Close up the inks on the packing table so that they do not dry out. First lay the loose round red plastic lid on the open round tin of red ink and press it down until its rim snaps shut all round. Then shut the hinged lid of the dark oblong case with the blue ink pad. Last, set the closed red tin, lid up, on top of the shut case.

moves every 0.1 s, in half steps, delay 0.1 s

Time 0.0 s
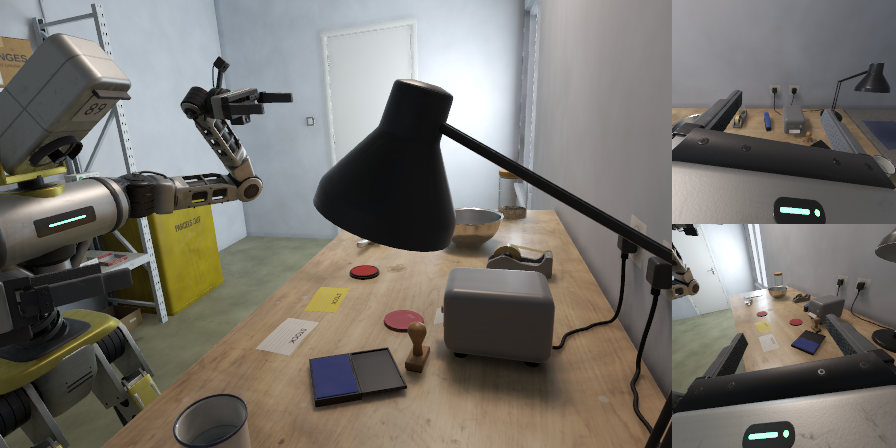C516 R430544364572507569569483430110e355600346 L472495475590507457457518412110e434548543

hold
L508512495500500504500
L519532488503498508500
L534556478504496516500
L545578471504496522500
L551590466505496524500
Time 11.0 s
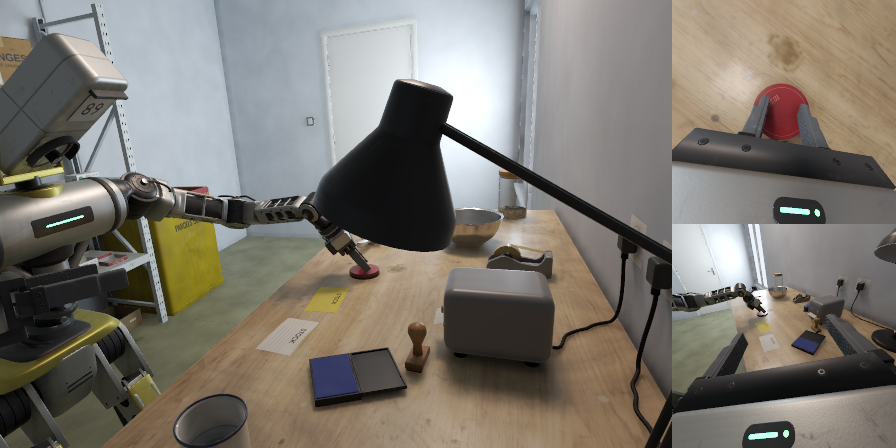C516 R430544364572507569569483430110e355600346 L516605506558582504508499400040e426570543

L500512500
L500490496
L500468486500500504497
L497450452500500502500
L489452419
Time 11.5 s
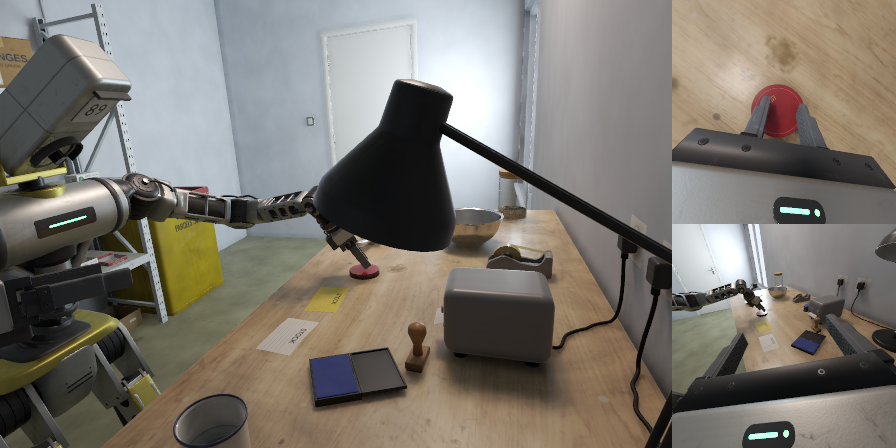C516 R430544364572507569569483430110e356600346 L516600503554584505508500400037e428569542

L487464401500498502500
L485474395500498502496
L484486389498498502500
L484496389498498500497
L484500389500498500500e532498426
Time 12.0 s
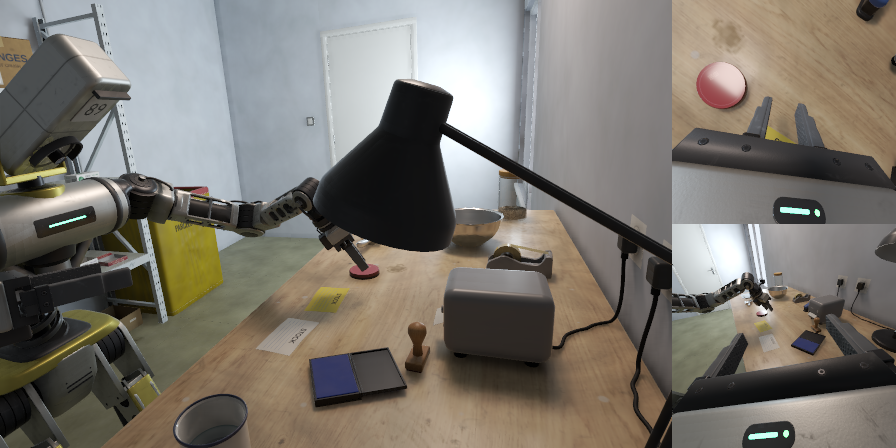C516 R430544364572507569569483430110e356600346 L512593475552585505509500400030e438571526

L484500389500498502500e534480428
L484500389e532472428
L484502389500498502496e528472423
L484502389e523468419
L484500389e517470416
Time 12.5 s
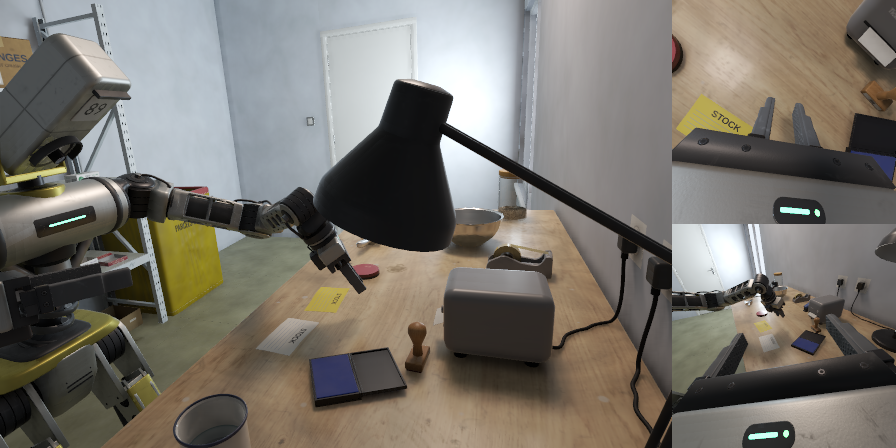C516 R430544364572507569569483430110e355600346 L508593445551586506511501401026e447567505

L484502389498500502500e508476409
L484504391e504470407
L487504401498498500500
L489502417500498500497
L491502439
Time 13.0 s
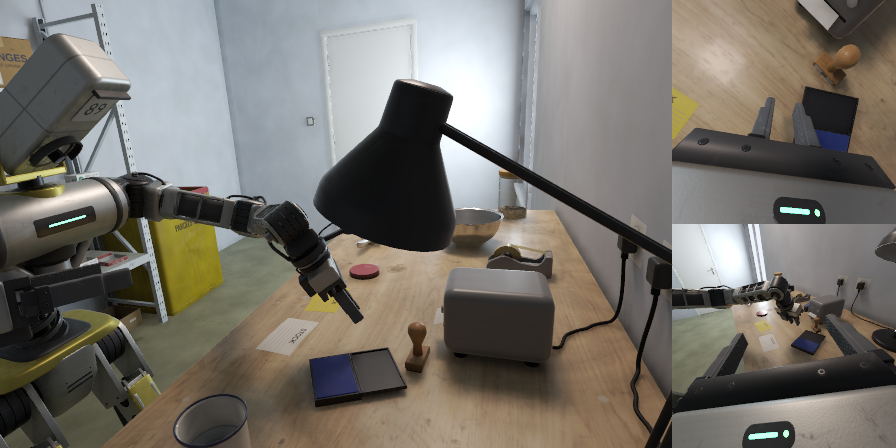C516 R430544364572507569569483430110e355600346 L504594417550586506513500401026e449559481

L494502460
L496502480498500500500
hold
hold
hold
hold
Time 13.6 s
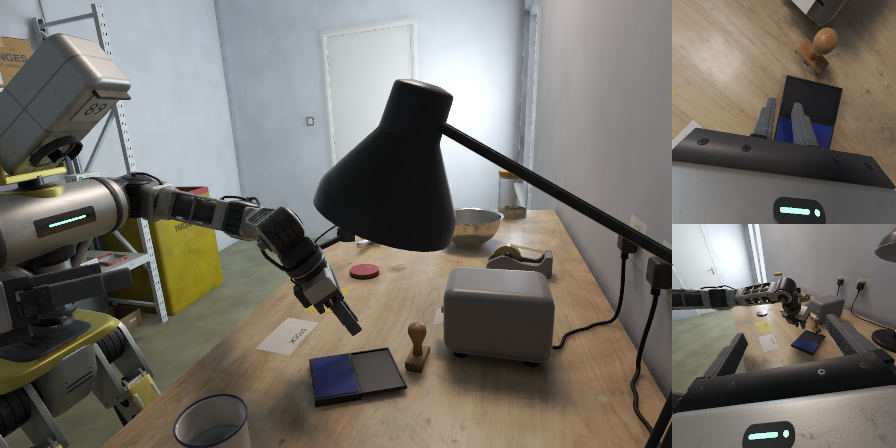C516 R430544364572507569569483430110e355600346 L503594409550587506513500401023e447557471

L510512501499500506500
L520524502500500514500
L526532501498500520500
L526536501496502521494
L520536502498502514500
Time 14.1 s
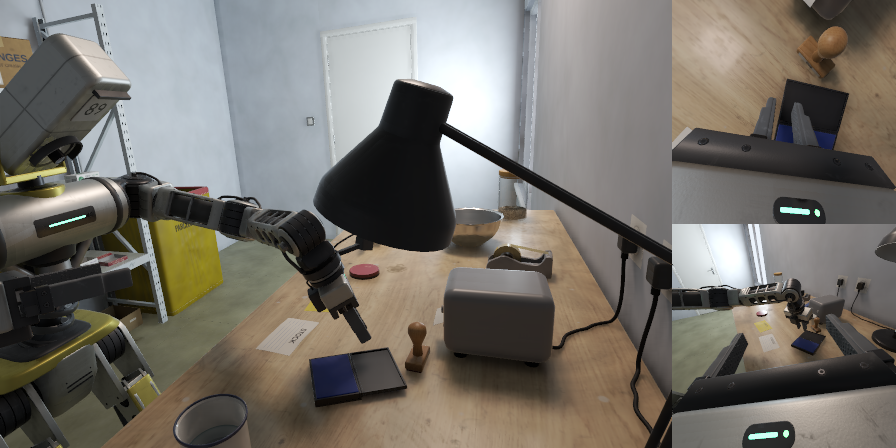C516 R430544364572507569569483430110e355600346 L507599410540592505513500401023e446556467

L512534501499500508494
L506524499
L502514500
L500506500500500500500
hold
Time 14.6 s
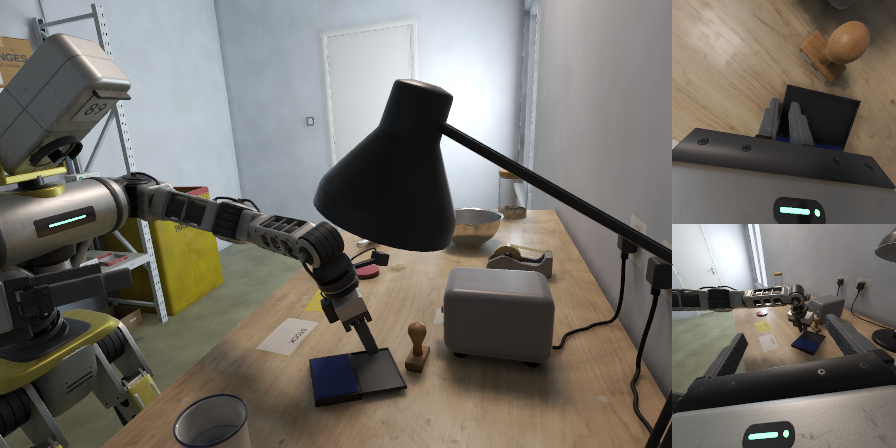C516 R430544364572507569569483430110e355600346 L510606410534594504512500401016e443556462

hold
L500500500500500500484
hold
hold
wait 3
L500496500501500490500
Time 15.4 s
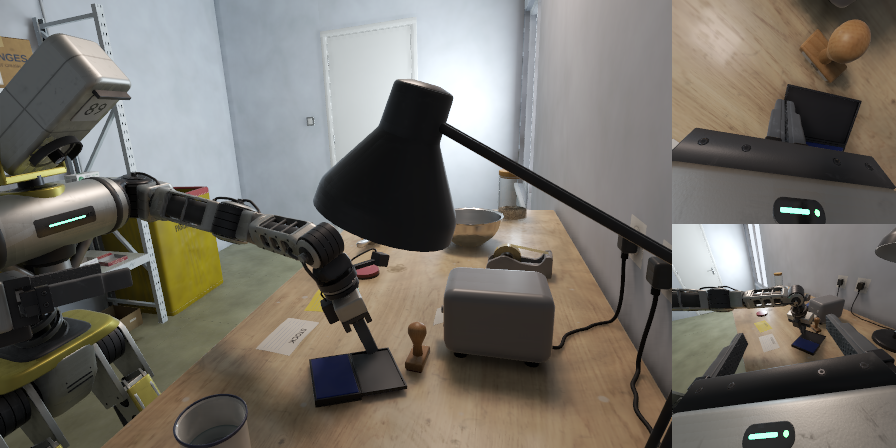C516 R430544364572507569569483430110e355600346 L510606410534594504512500401002e443556462

L500492500504500477500
L500490502505500469500
L498488500504500465500
L496488500504500465500
L496486500504500465500e509500525
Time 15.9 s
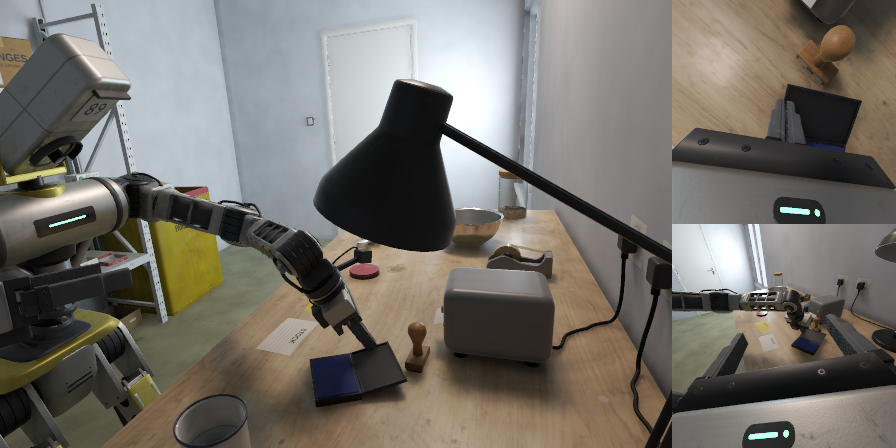C516 R430544364572507569569483430110e355600346 L509604410553584507512500401002e445560469

L496488498504500465500e508488519
L496488498504500465500e507484511
L494488499504500465500e505486508
L494490501504500465500e504488500
L494490499504500465500e501486494
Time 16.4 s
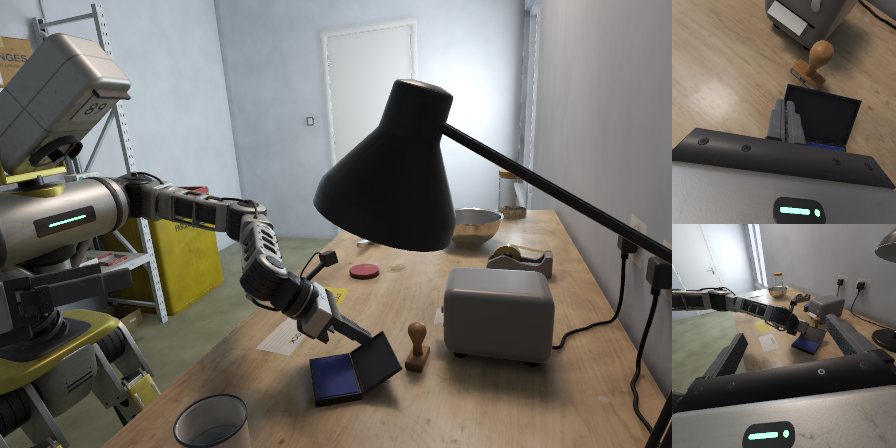C516 R430544364572507569569483430110e355600346 L508601410578562510512500401002e447558474

L492490499505500467500e499488492
L494492499504500477500e499488490
L496496500501500488514e501490490
hold
hold
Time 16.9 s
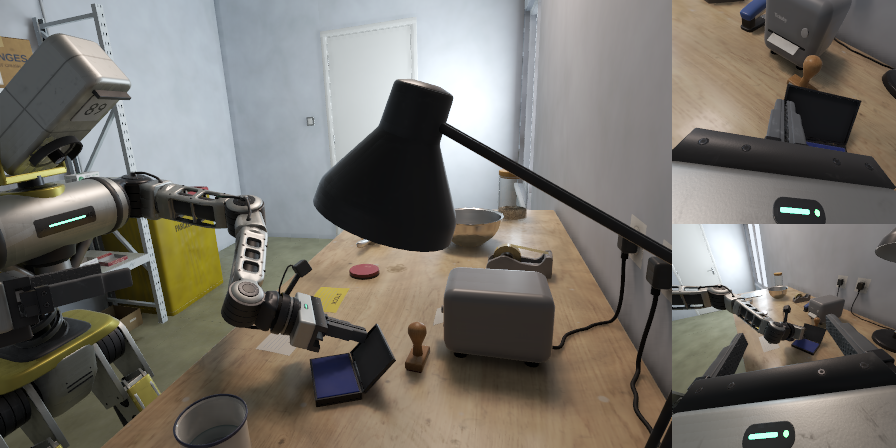C516 R430544364572507569569483430110e356600346 L506599409590541511512500401015e448555472

hold
L500500500500500502500
L500502500500500516500e502478504
L502502500497500530500e506458499
L502500500496500537500e506456501
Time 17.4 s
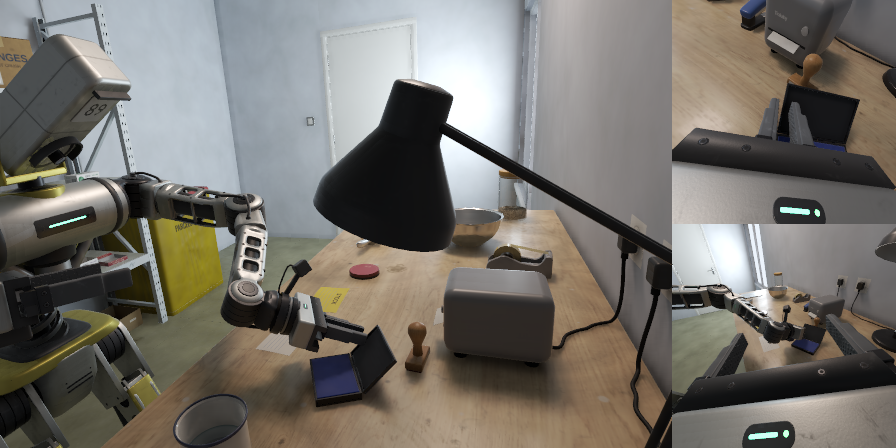C516 R430544364572507569569483430110e355600346 L506599409589545511512500401016e448553472

L500502500494500539500
L502500500494500539500
L500500500494500539500
L500498500496500537500
L500498500496500537500
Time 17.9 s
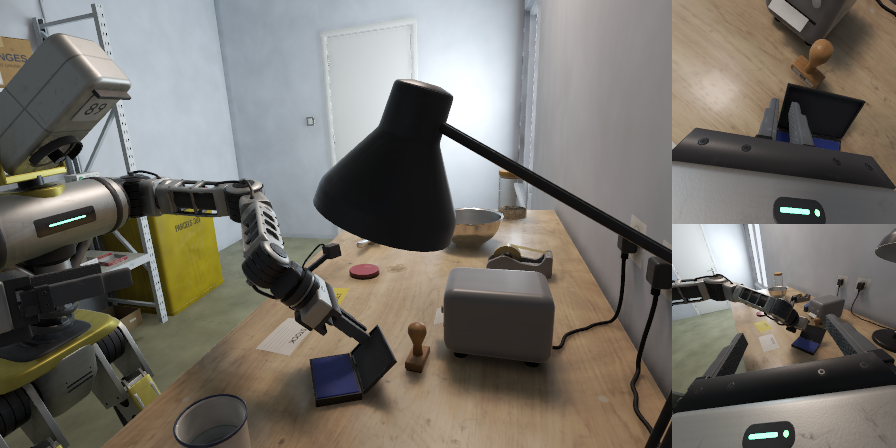C516 R430544364572507569569483430110e355600346 L507599409567573508512500401016e449547473

L498500500496500537500
L498500500496500537500
L500502500495500533500
L500502500497500525500
L500502500497500512500
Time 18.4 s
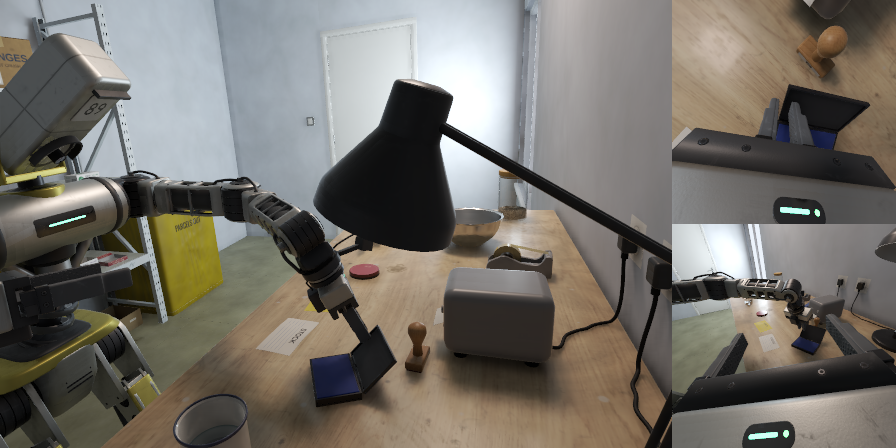C516 R430544364572507569569483430110e355600346 L506599409539592505513500401016e447546468

L500500500
L500500500500500500500
L500500500500500500484
hold
hold
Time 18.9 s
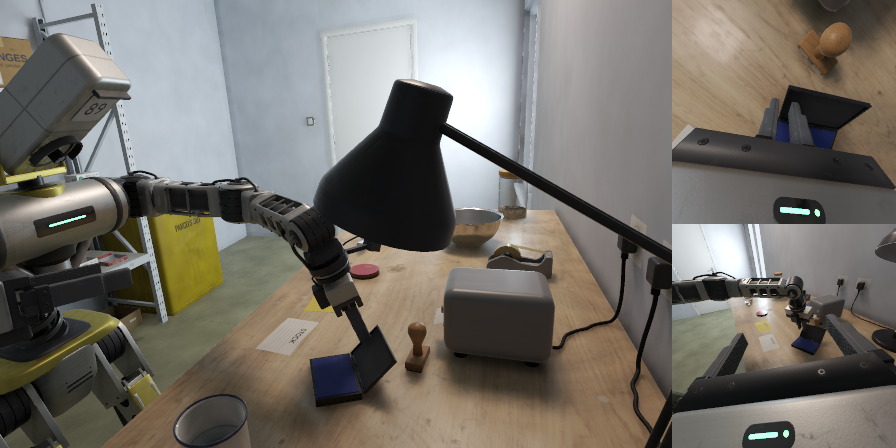C516 R430544364572507569569483430110e355600346 L506599409534594504512500401008e447546467

hold
L500500500502500498500
L498496500503500490500
L496494500504500479500
L494494501503500472500
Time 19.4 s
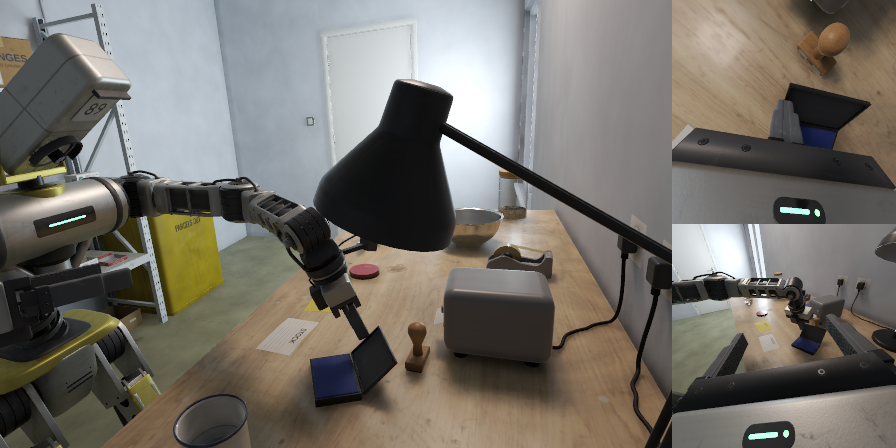C516 R430544364572507569569483430110e355600346 L506598409539592505512500401000e447546467

L492494499503500470500
L490492497503500470500
L490492497505500467500
L490496499505500467500
L490496499505500467500
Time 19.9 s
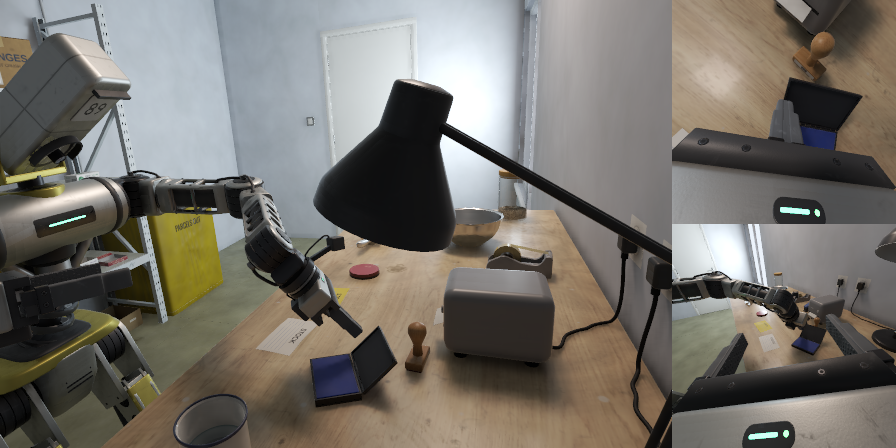C516 R430544364572507569569483430110e355600346 L504597409564577508512500401000e449545473

L488496499505500467500
L488498497505500467500
L488500499505500469500
L490500499505500471500
L494498499502500480500
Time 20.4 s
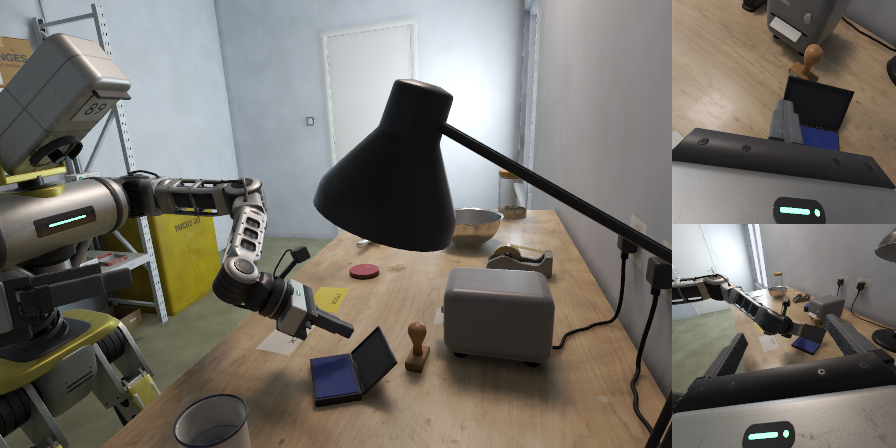C516 R430544364572507569569483430110e355600346 L500596409584554510512500401000e449546472

L496498498501500488500
L498500500
hold
hold
hold
L506500501499502510520
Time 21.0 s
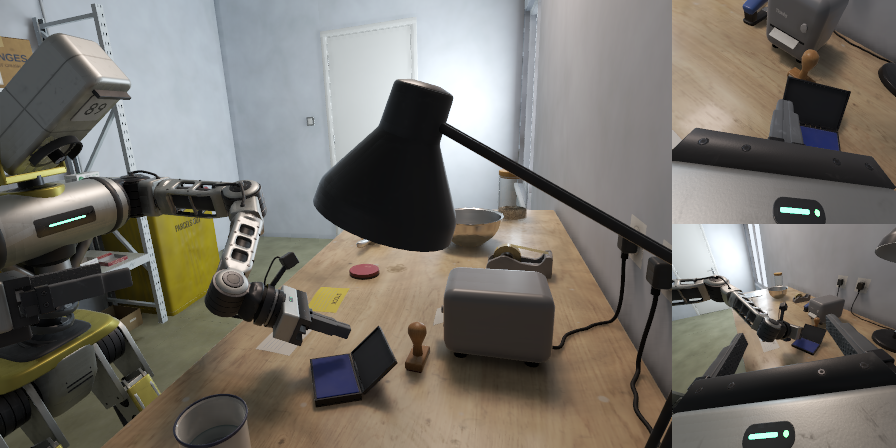C516 R430544364572507569569483430110e355600346 L500596408588547511512500401000e448547471

L510500501498502522500
L514500502497502528500
L514504502495500533500
L514504502496500535500
L512506501496500537500
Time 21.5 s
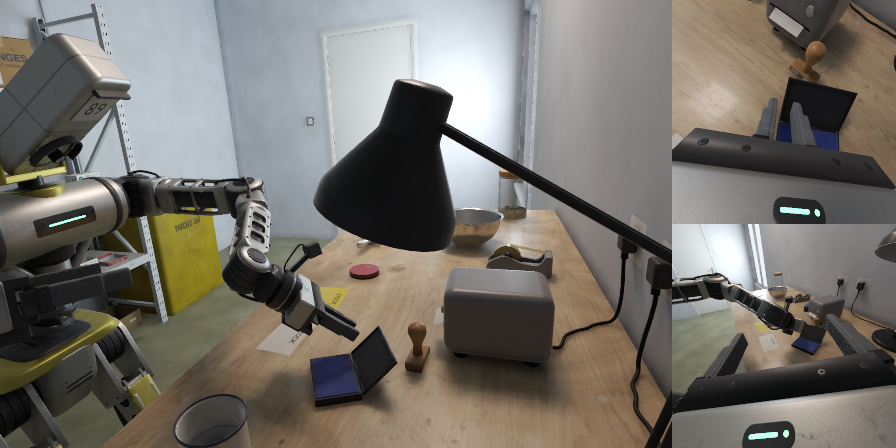C516 R430544364572507569569483430110e355600346 L503596409575566508511500401020e449546474

L514506500496500537500
L512508501496500535500
L512508501496500535500
L510508501496500535500
L508508501497502528500
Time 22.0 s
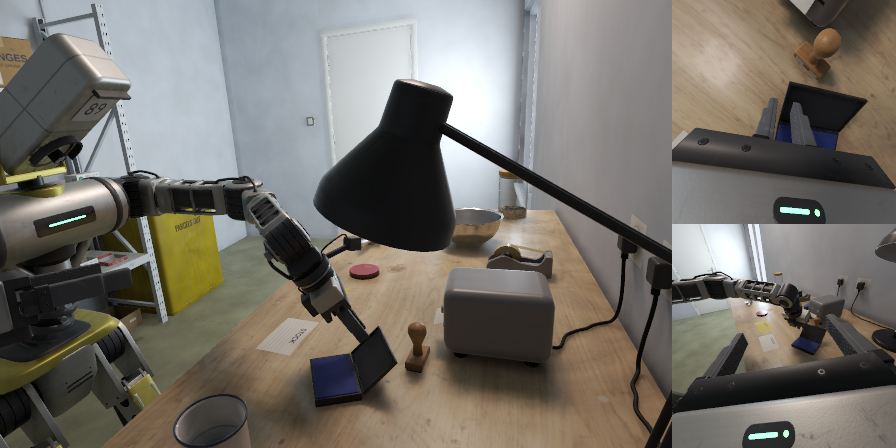C516 R430544364572507569569483430110e355600346 L506598409548587506511500401020e449545472

L506508499496502523496
L504506500498500516500
L504504502499500512500
hold
hold
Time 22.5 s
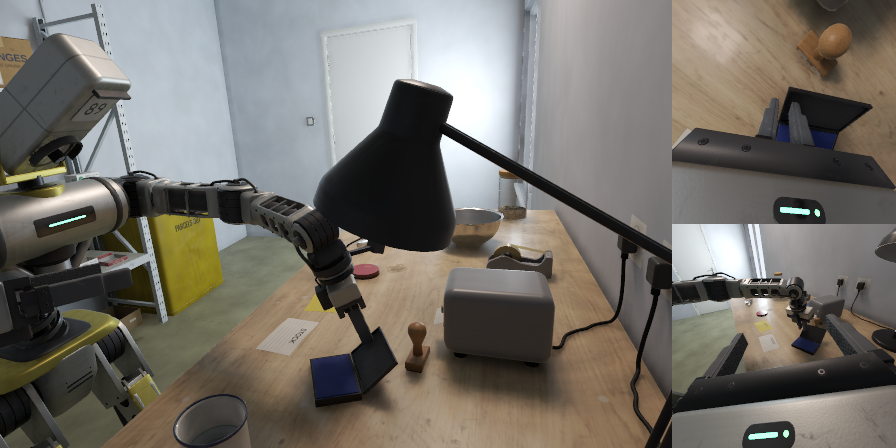C516 R430544364572507569569483430110e355600346 L508600409532595503510500401016e446546465

hold
L500500500500498500484
hold
L500500500500500500500
hold
hold
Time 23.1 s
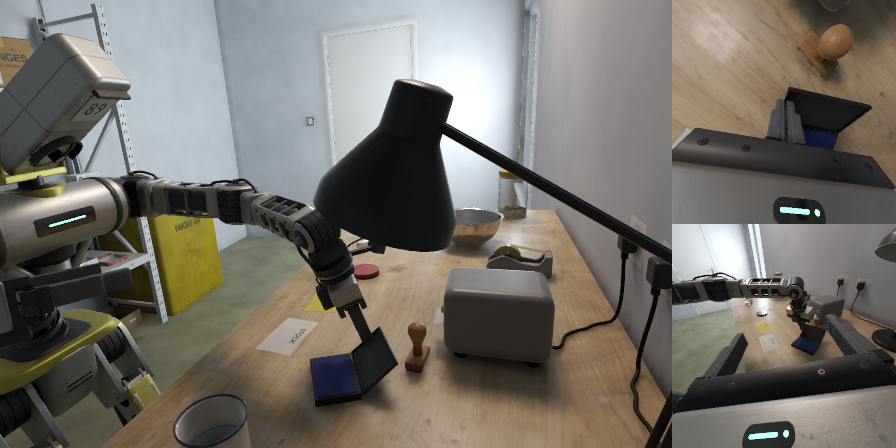C516 R430544364572507569569483430110e355600346 L508600409532595503511500401002e446546465

hold
L498496498503500488500
L494492499503500474500
L492492499503500468500
L490492501504500463500
L488492499504500461500
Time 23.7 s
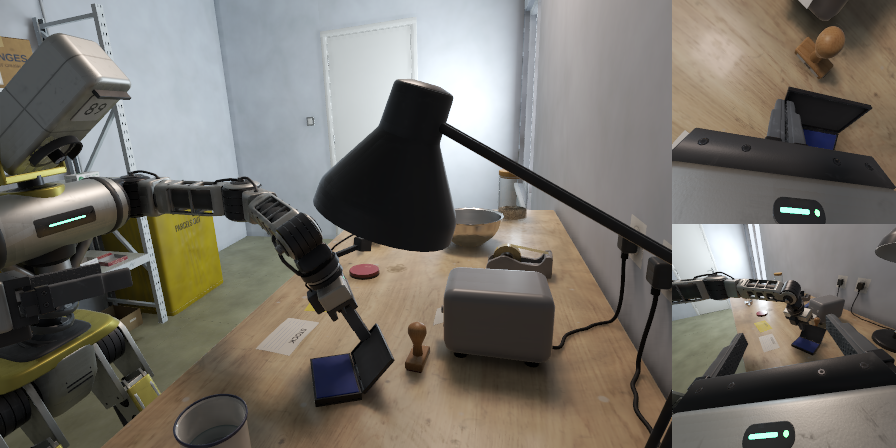C516 R430544364572507569569483430110e355600346 L507599409547588505511500401002e448546471

L488492499504500463500
L488492499504500463500
L488494497504500461500e499496494
L488494497506500461500
L486494498506500463500
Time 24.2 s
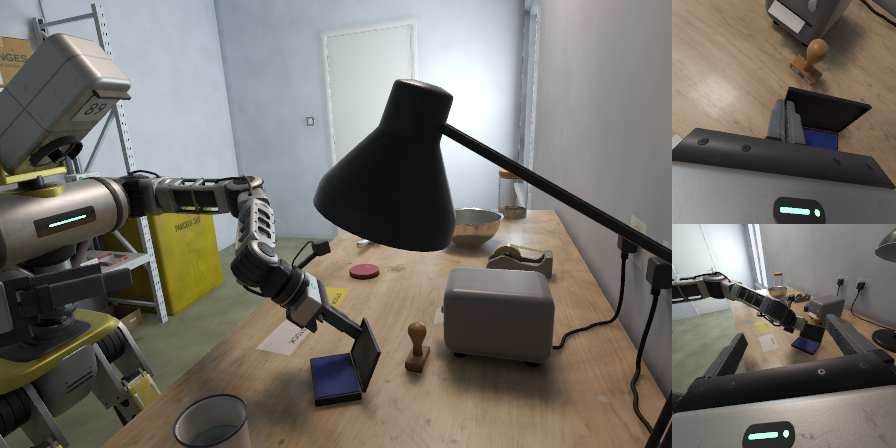C516 R430544364572507569569483430110e355600346 L503597409575565508511500401002e449545474

L486496498504500463500e494504481
L488498499504500463500e491492475
L490500499503500474500e491492475
L496498500502500486500e497502488
Re502502500 L498500500
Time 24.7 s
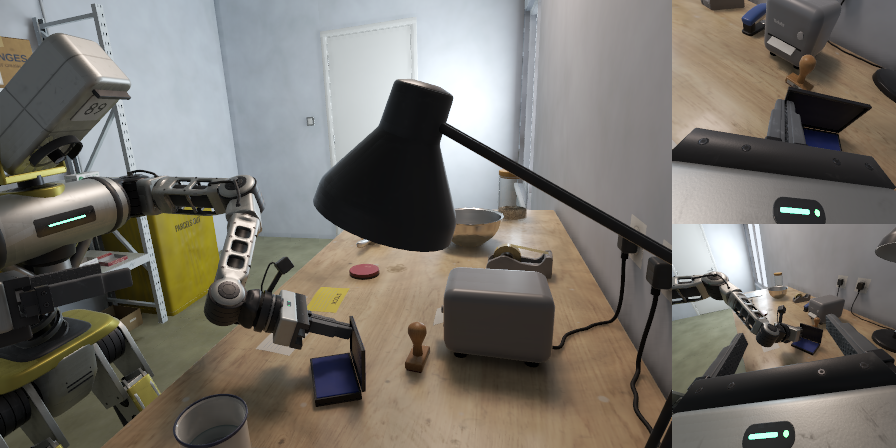C516 R430544364572507569569483430110e355599346 L500596409592539510511500401002e447544468

hold
hold
hold
hold
hold
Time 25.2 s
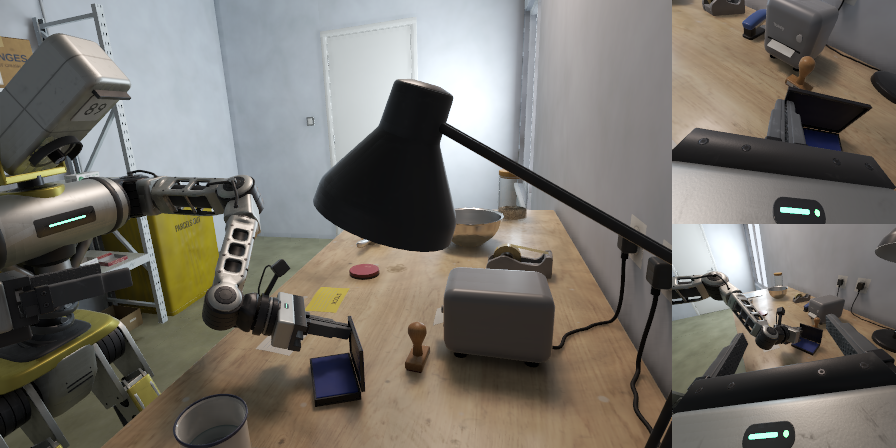C516 R430544364572507569569483430110e356600346 L500596408593536510511500401002e447544468

L500498500498500500514
hold
L500500500500500500500
hold
L498498500
L490486499
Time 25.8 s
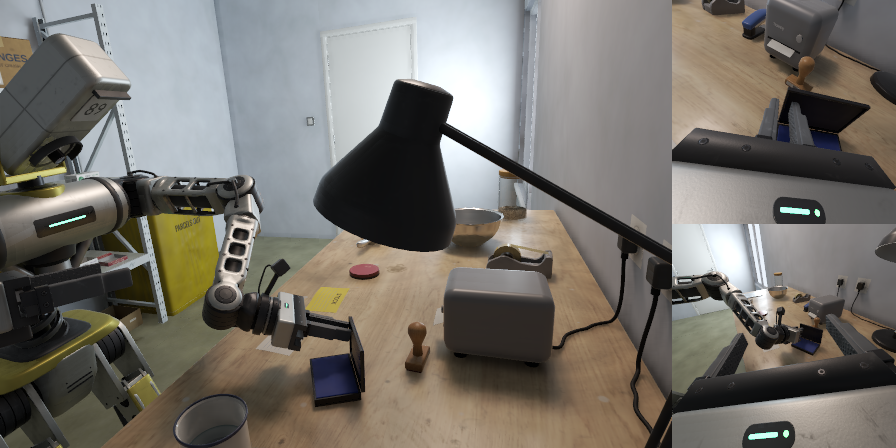C516 R430544364572507569569483430110e356600346 L500596408593536510511500401016e447544468

L483472496500500504500
L491464491498500516500
L505464487497500530500
L515466486496500537500
L516468484496500539500
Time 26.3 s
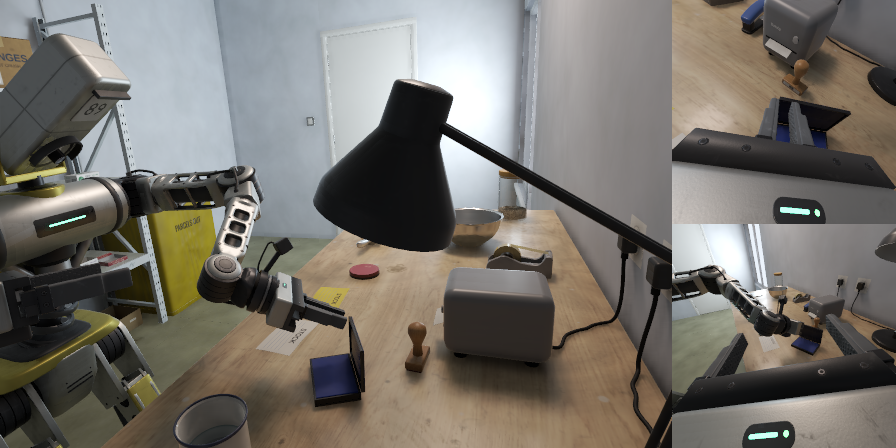C516 R430544364572507569569483430110e356600346 L498588406586550509511500401016e448539469

L518480482496500539500
L520494480494500539500
L522504478496500537500
L522508478496500537500
L518516476495500533500
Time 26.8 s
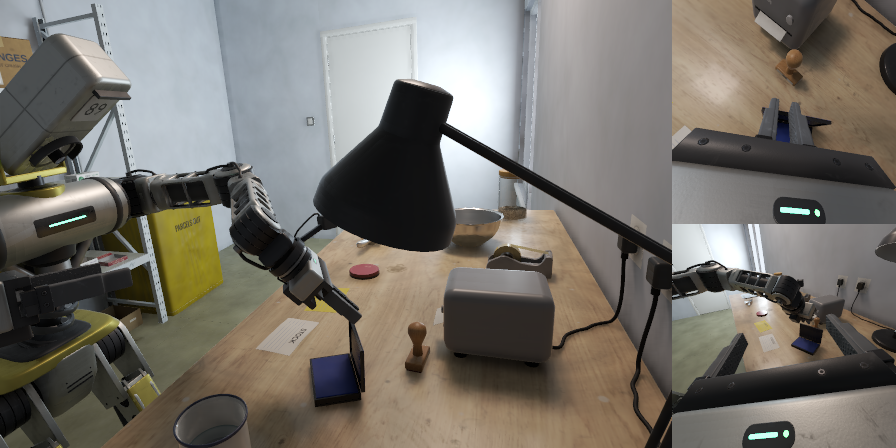C516 R430544364572507569569483430110e356600346 L504585401563577507511500401016e447537466

L512526477497500526500
L494522479
L476512482500500504500
L462514488
L457518493
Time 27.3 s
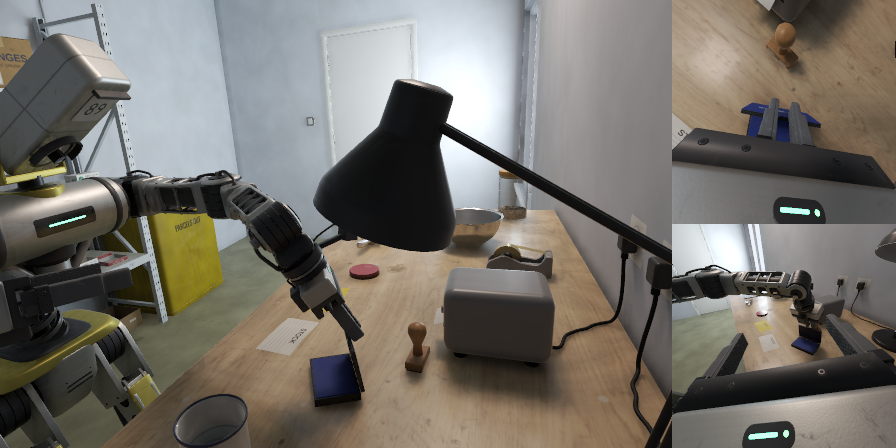C516 R430544364572507569569483430110e356600346 L502589395549587506511500401016e442540456

L457520497
L462524498
L468530497
L472532497
L480532498
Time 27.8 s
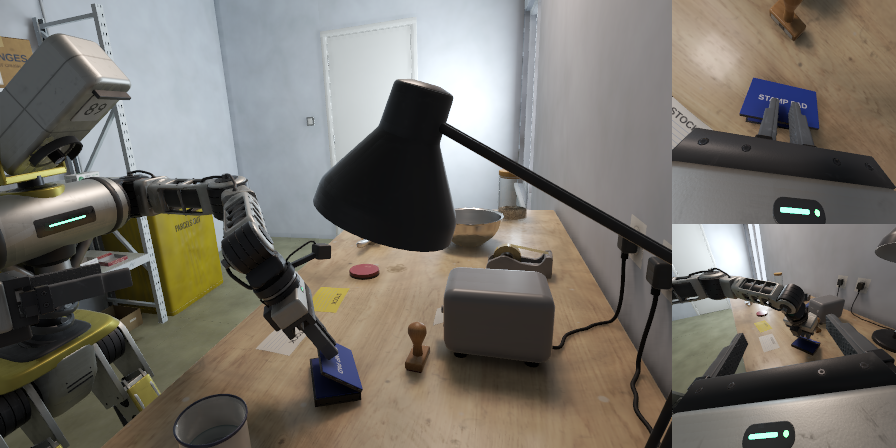C516 R430544364572507569569483430110e356600346 L492595394550587506511500401016e444542460

L486528500
L492522499
L494518499
L496514498
L498512500
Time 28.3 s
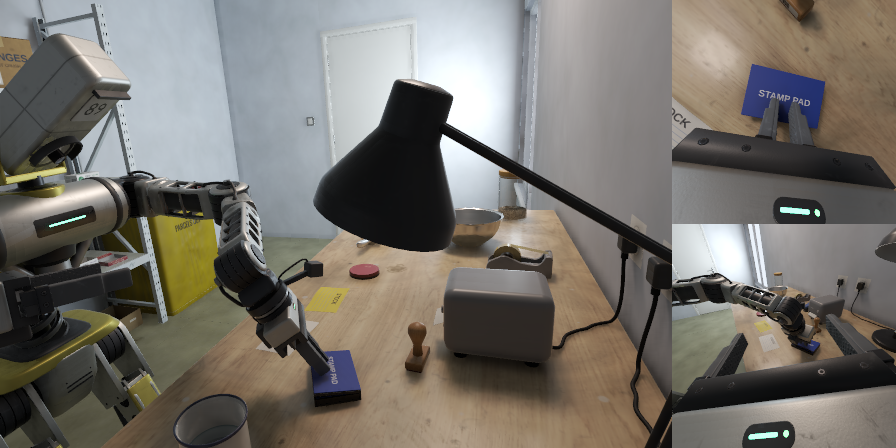C516 R430544364572507569569483430110e356600346 L489602394550587506511500401016e444545460

L500514500
L500518500
hold
hold
L502492504
L503472514500500502509
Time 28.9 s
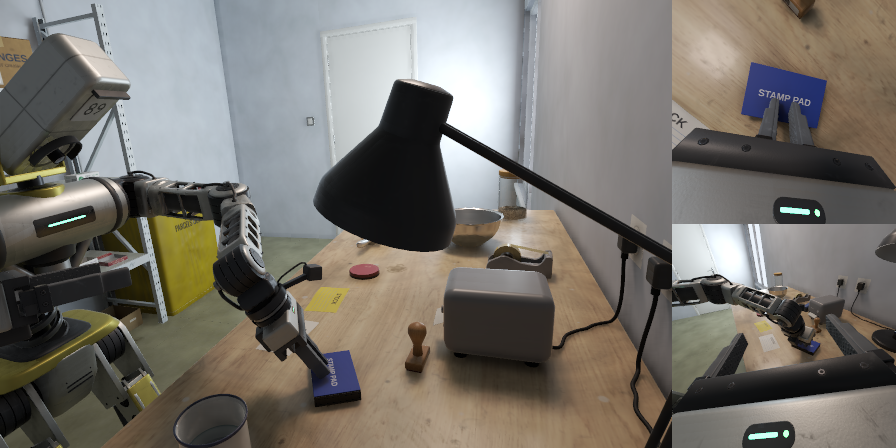C516 R430544364572507569569483430110e355600346 L488604394550586506511500401016e444546460

L511456543
L516456573500502500509
L522466594
L523476600500500498510
L523484602
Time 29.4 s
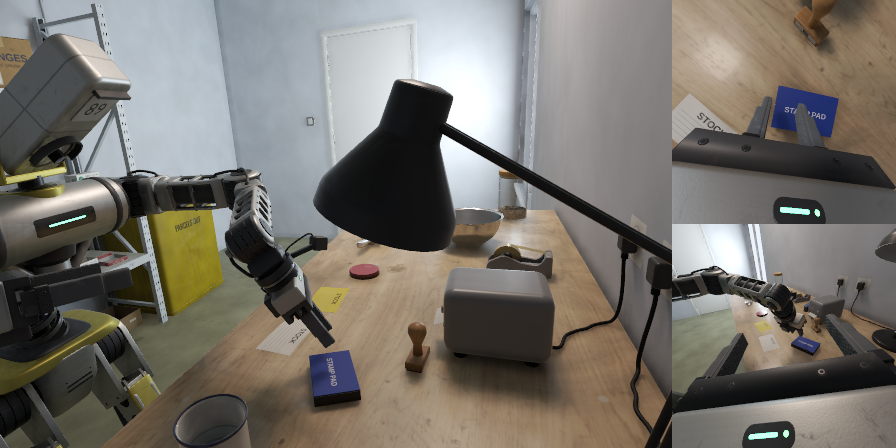C516 R430544364572507569569483430110e356600346 L492595408550587505510500401034e450540475

L523492602500500500509
L523496602
L523498602500500500509
L523498602
L523498602502500500510e482494590
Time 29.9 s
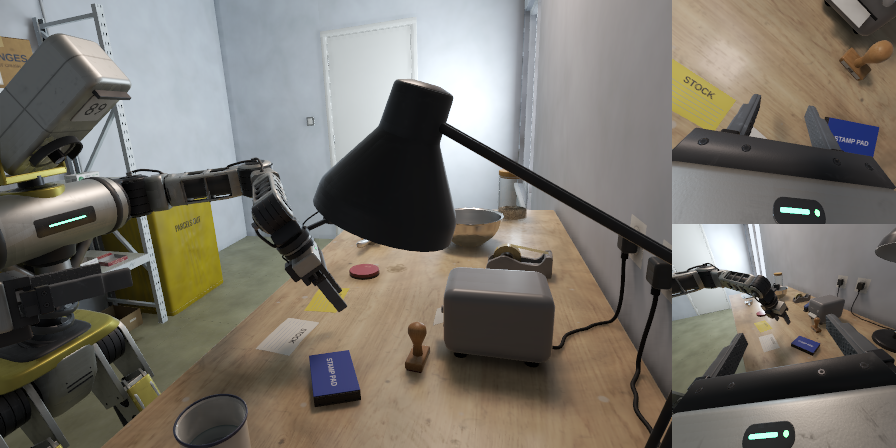C516 R430544364572507569569483430110e356600346 L498592436551586504510499401062e451539503

L523498602e477492585
L523498602502502500509
L523498602
L523498602500500498510
L523496602
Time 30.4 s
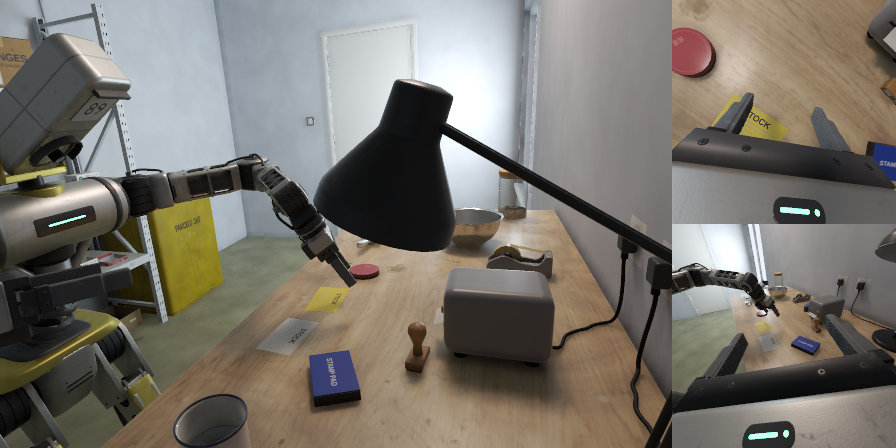C516 R430544364572507569569483430110e355600346 L504592464551586505509500400081e445538526

L523496602500500500509
L523498602
L523498602500500498507
L520498592
L517498579502500500503e469498531
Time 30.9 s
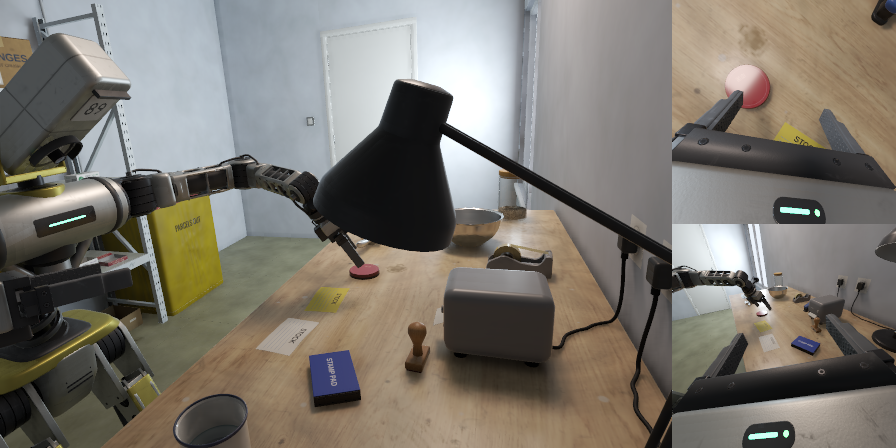C516 R430544364572507569569483430110e355600347 L510591491552585504509500400107e434540543

L514498557502500500500e482494518
L508498537
L504500518
hold
hold
